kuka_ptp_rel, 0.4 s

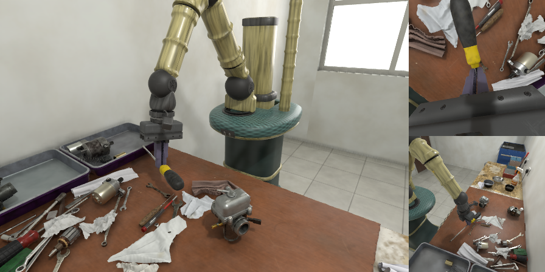R joints 1 28 3 118 2 22 -70, 527 17 83, 20 4 -98, 92 -35 18, 5. Torso joints 554. Camera 925 497 437, -71 -57 -41, -61 79 -3

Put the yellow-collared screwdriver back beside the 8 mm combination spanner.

PTP_REL {A1 -10.07, A2 8.47, A3 -12.41, A4 -12.17, A5 3.58, A6 2.66, A7 22.82}
GRIP(0.0)
